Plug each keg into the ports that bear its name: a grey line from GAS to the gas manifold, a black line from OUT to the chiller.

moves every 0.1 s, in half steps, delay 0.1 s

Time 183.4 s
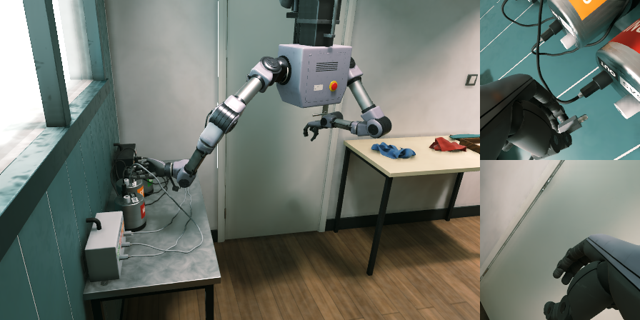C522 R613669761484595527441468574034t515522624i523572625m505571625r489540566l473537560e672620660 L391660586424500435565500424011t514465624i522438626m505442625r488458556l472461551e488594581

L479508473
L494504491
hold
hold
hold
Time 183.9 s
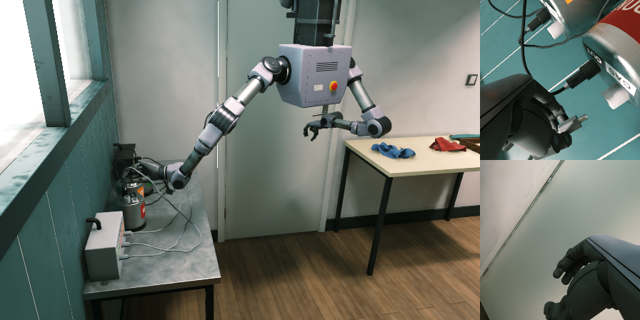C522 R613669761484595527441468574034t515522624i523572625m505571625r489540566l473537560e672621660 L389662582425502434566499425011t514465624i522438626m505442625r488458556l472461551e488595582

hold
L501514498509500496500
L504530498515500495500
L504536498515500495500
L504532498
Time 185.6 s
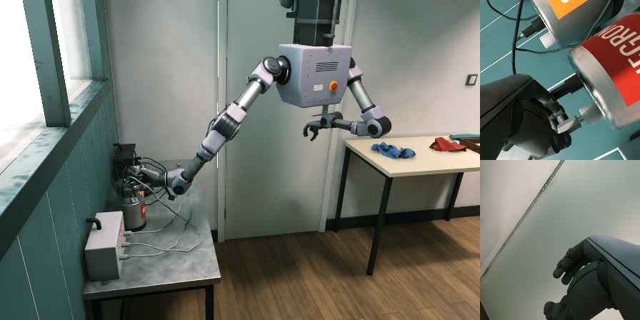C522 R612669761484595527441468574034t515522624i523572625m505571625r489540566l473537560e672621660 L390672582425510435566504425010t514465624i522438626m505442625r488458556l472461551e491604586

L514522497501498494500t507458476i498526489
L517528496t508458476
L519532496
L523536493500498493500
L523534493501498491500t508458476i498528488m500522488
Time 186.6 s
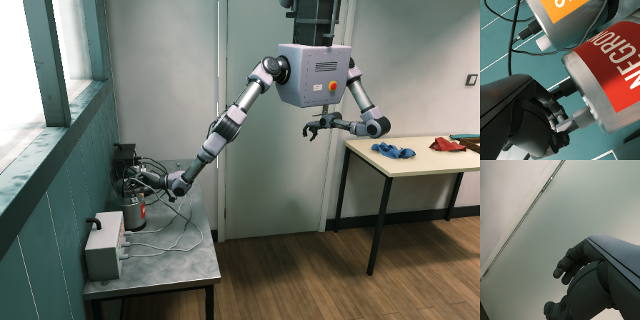C522 R612670761483595527441468574034t515522624i523572625m505571625r489540566l473537560e672621660 L390674582425510435566505425010t512464624i522437627m505441625r488457556l472460550e491605587

hold
hold
hold
L504504498498500499500t508462480i498525490m500519490l500500501
L502502501500500500500t505480491i499512495m500508495r500501504l500501504
L502500501t503503499i500498498m500494499r500500507l500500506
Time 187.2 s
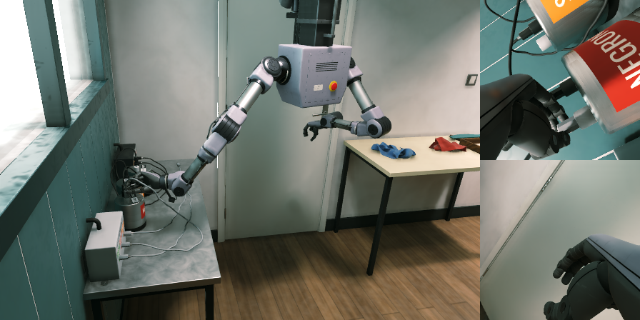C522 R613669761484595527441468574034t515522624i523572625m505571625r489540566l473537560e672621660 L389674582425510435566505425010t513464624i522437626m505441625r488458557l472460552e491606587

Lt502511500i501493499m500490500r500502509l501502507
L502502501t502513501i501493500m500489501
Li500495500m500493501l500502503
Lt500503500i500499500m500498500
Lm500501500
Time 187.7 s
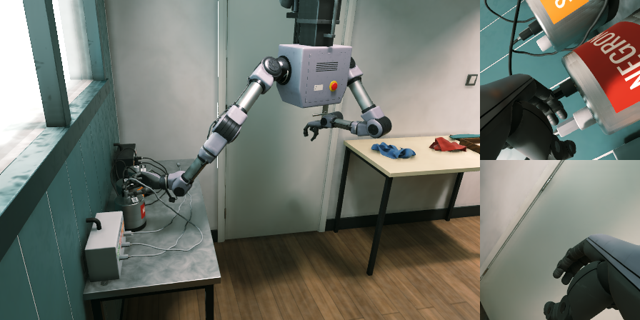C522 R613669761484595527441468574034t515522624i523572625m505571625r489540566l473537560e672621660 L390674582425511435566505425033t516477624i523430625m505430625r489460566l473463559e491605587

L502498504t500501500i500499500m500499500
L517494515503500499500t500504500i500496500m500496500
L533490530
L555486544506498499500
L572482554507494497500
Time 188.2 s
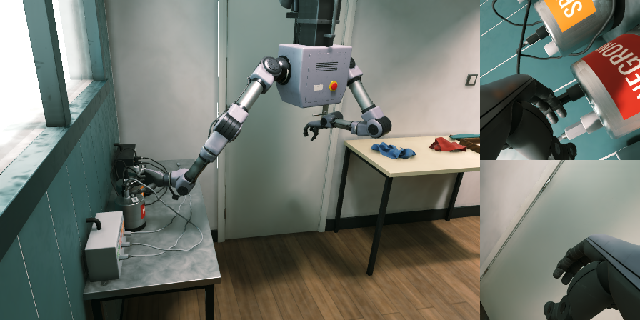C522 R613669761484595527441468574034t515522624i523572625m505571625r489540566l473537560e672621660 L396672588425513435566506425039t515480624i523426625m505426625r489460566l473463559e493602583

L587482554509494496500
L594484549509494496500
L597486541509494496500
L596488539508494498500
L581492529500500500500
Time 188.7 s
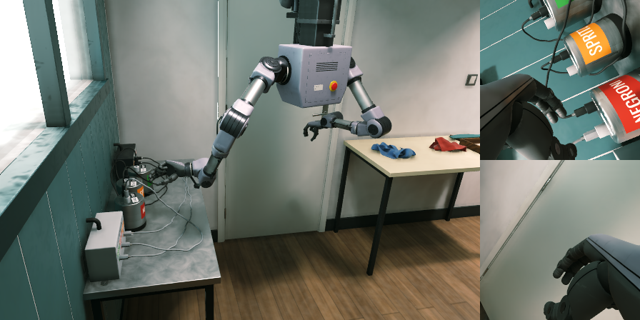C522 R613669761484595527441468574034t515522624i523572625m505571625r489540566l473537560e672621660 L420668600429521433570510429039t515480624i523426625m505426625r489460566l473463559e501596575

L558494520493504503500
L532496513493504503500
hold
hold
hold
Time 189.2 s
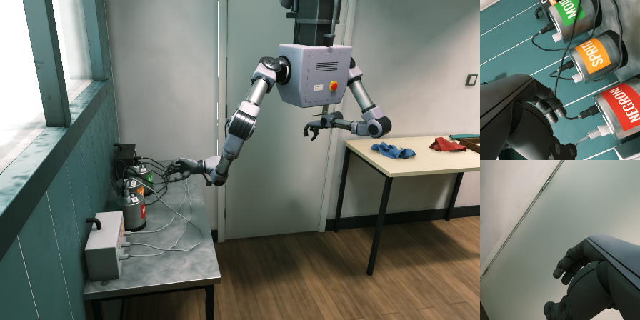C522 R613669761484595527441468574034t515522624i523572625m505571625r489540566l473537560e672621660 L428667603428518433569508428039t515480624i523426625m505426625r489460566l473463559e506597573

hold
hold
B504501502
B514502509
B530504518
B545506526
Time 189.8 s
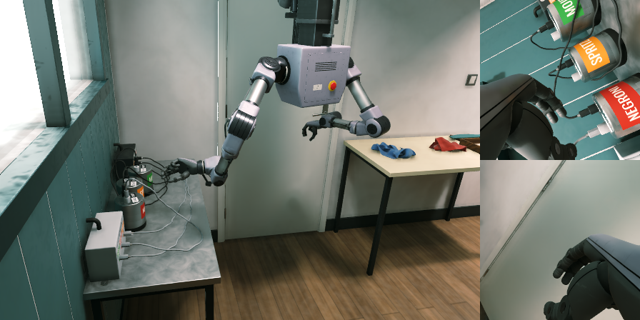C522 R608669765483595527439469573034t515522624i523572625m505571625r489540566l473537560e669620666 L426667603429518432570508429039t515480624i523426625m505426625r489460566l473463559e505597576

L497500505500500500500 B556508532
B559508534
B558508534
B551507530
B542506525
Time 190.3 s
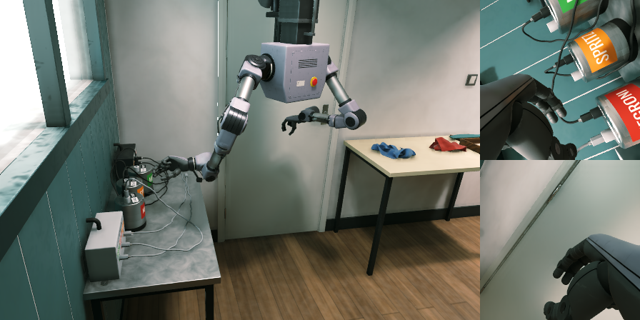C522 R577669790480595525431468565034t515522624i523572625m505571625r489540566l473537560e650621698 L415667608437518424578508438039t515480624i523426625m505426625r489460566l473463559e497597589

B526504516
hold
hold
hold
hold
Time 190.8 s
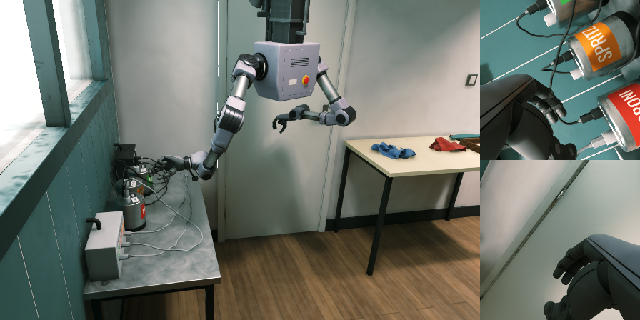C522 R569669795480595524429469564034t515522624i523572625m505571625r489540566l473537560e645621705 L413667608440518422580508440039t515480624i523426625m505426625r489460566l473463559e495597592

hold
hold
L501500506503500499500i500501500
L503500537511494497500t500499500
L506500574520490494500t500490499i500505499m500505499r500500499l500500499
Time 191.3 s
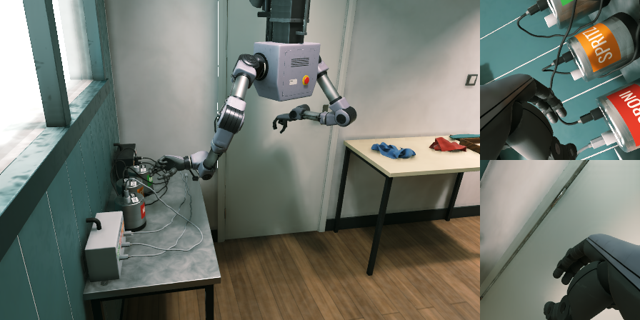C522 R569669795479595524430468564034t515522624i523572625m505571625r489540566l473537560e645620705 L413667610441520422581509441039t515480624i523427625m505426625r489460566l473463559e496598592

L509502602526486493500t500499500i500501500m500501500r500501500l500499500
L509502610529486492500t500495499i500504499m500503499
L507502613531486491500t500503501i500499501m500500501r500500501l500500501
L506502612531486491500
L506506612530484490500
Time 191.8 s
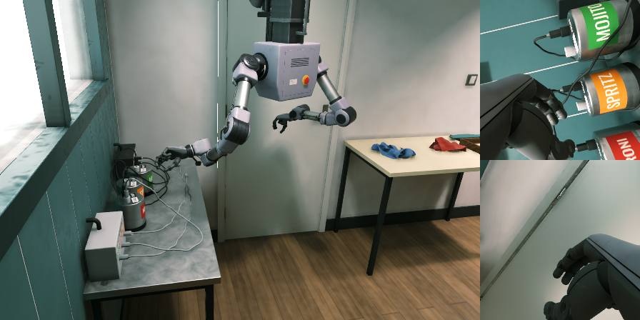C522 R569669795479595524430468564034t515522624i523572625m505571625r489540566l473537560e645621705 L416669638453545424588516456033t515477624i523429626m505429626r489460566l473462560e503616604

L507508610530484490500
L507508610531486491500
L505510609531486491500
L504512606529486492500
L503514608530484490500
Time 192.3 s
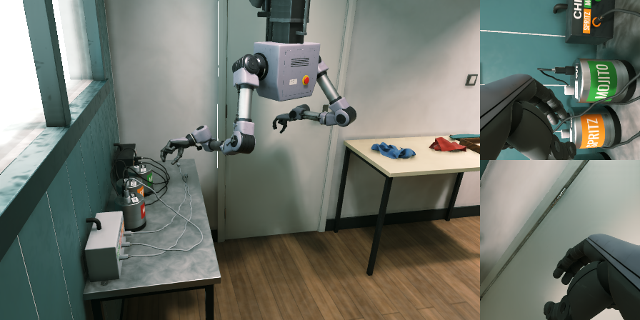C522 R569669795480595524430468564034t515522624i523572625m505571625r489540566l473537560e645621705 L418672667468567433594518473035t515478625i523428626m505429626r489460566l473462560e509635631

L501518609531486491500
L500520606530486493500
L500522606530486493500
L498526605530486490500
L495530606530486490500
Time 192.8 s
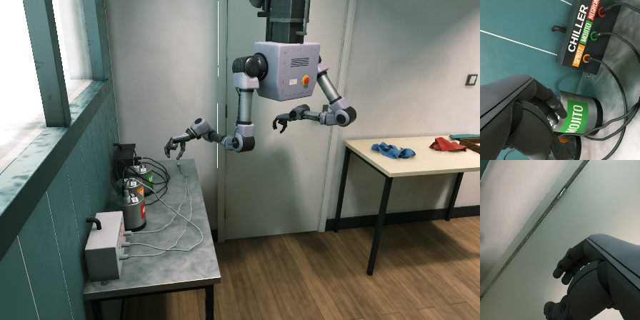C522 R569669795480595524430468564034t515522624i523572625m505571625r489540566l473537560e645621705 L419678695481585450598516490035t515478625i523428626m505429626r489460566l473462560e509642660

L493532602529486492500
L491538601529486492500
L491542601529486492500
L490544600529486492500
L488546599528486494500
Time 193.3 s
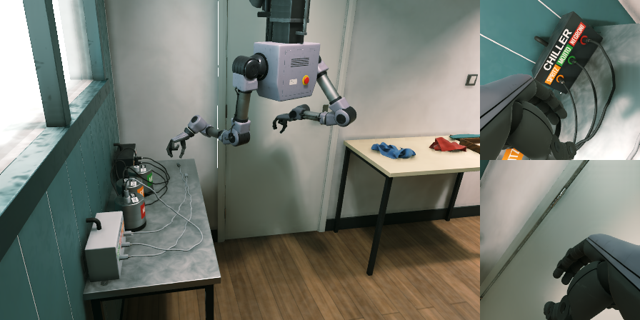C522 R569669795479595524430468564034t515522624i523572625m505571625r489540566l473537560e645621705 L417689722493596471599509506035t515478625i523428626m505429626r489460566l473462560e503641681

L487546596526488493500
L489546597527488491500
L491546591529488492500
L492548577526488493500
L493550552523488493500
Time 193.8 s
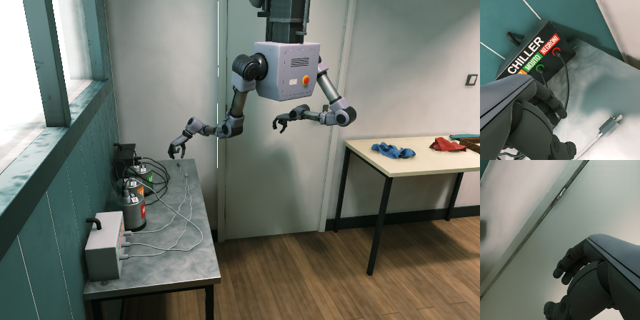C522 R569669795479595524430468564034t515522624i523572625m505571625r489540566l473537560e645621705 L415701747502600494598499519035t515478625i523428626m505429626r489460566l473462560e494635698

L495548530519490496500
L499530509
L500512500504500500500
hold
hold
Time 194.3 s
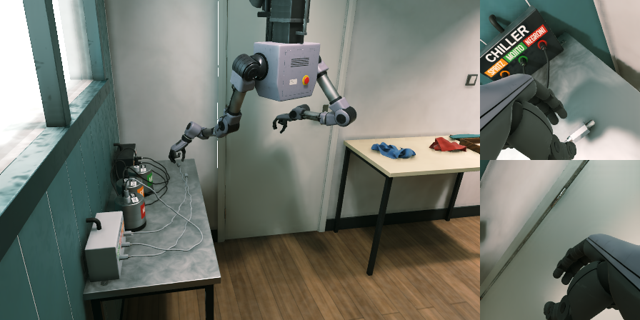C522 R569669795479595524430468564034t515522624i523572625m505571625r489540566l473537560e645621705 L414708751504600503597495522035t515478625i523428626m505429626r489460566l473462560e491634700

L500510500500492500500t500497500i500504500m500503500
L502522501500486500500t500495499i500504499m500503499l500500499
L502530504t501481495i499511497m500509496r500500498l500500498
L502532501500496500500t500498500i500501500m500502500r500500499l500500499
L501528498t501492498i500505499m500505499r500500499
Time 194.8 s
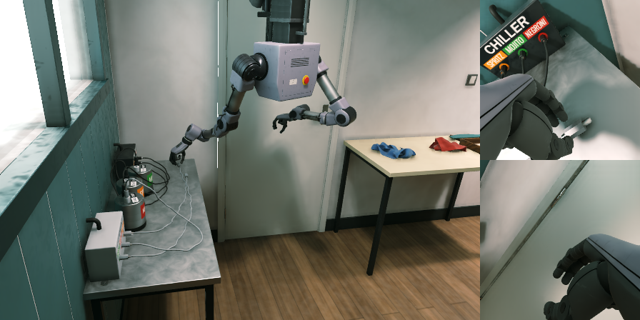C522 R569669795479595524430468564034t515522624i523572625m505571625r489540566l473537560e645621705 L414713751504600503596495529015t516466622i522436624m505435624r489460565l473462559e489631703

L501520498t499508502i500496501m500498502r500500501l500500501
L500510500m500498501
Lt499507502
Lt500502501
Lm500498500
Lt500496499i500500501m500501500
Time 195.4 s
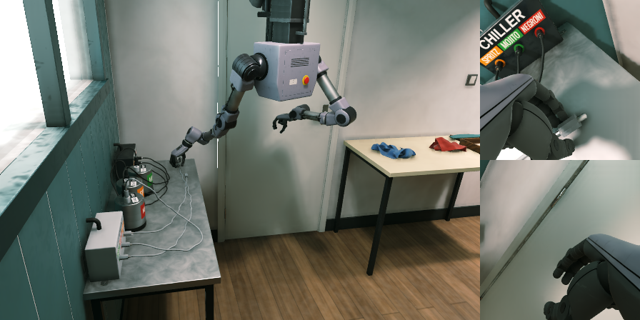C522 R569669795479595524430468564034t515522624i523572625m505571625r489540566l473537560e645621705 L414716751504600503596495529025t515474625i522433625m505434625r489460566l473462559e488631704

L500502500t500493499i500504500m500504500
Lt500494500i500505500
Li499506500m500504500
Lt500502500i500503500m500504500
Li500499500m500504501
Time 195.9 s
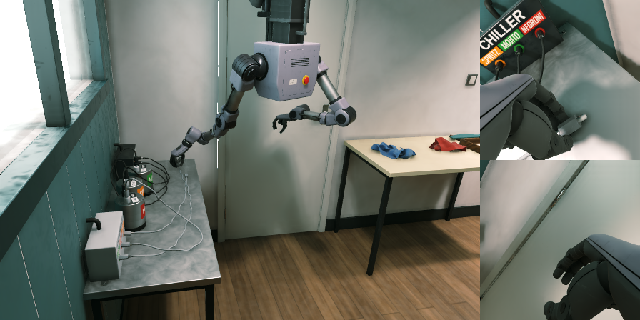C522 R569669795479595524430468564034t515522624i523572625m505571625r489540566l473537560e645621705 L414716751504600503596495529016t515469625i522437626m505439625r489460566l473462559e487630704

Lm500505500
Li500499500m500505500
Lm500506500
Lt501495499i500503499m500502499
Lt502483495i499508497m500505496r500500498l500500498
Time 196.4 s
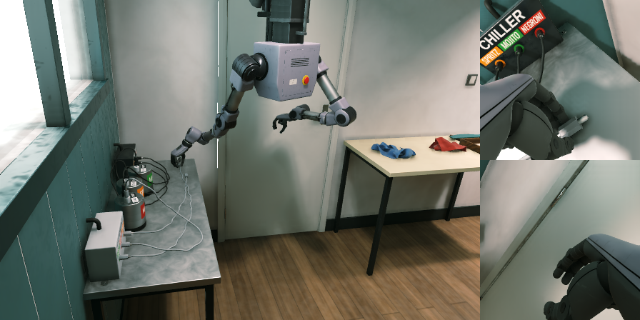C522 R569669795479595524430468564034t515522624i523572625m505571625r489540566l473537560e645621705 L414716751504600503596495529015t515471624i522437625m505445626r489460566l473462559e487630704

Lt503472490i499513496m500510494r500500497
Lt503471488i499513495m500513493r500500497l500500497
Lt503473489r500500497
Lt503473489i499514495r500500497l500500498
Lm500514493r500500497l500500498
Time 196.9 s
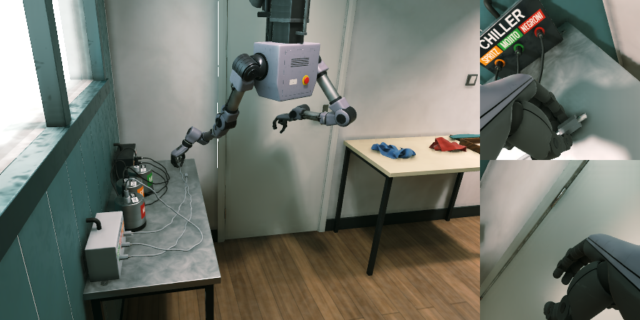C522 R569669795479595524430468564034t515522624i523572625m505571625r489540566l473537560e645621705 L414716751504600503596495529011t515467624i522439625m505444625r489460561l473462556e488630704

Lt503472488r500500497l500500498
hold
Li499515495r500499497l500499498
hold
hold
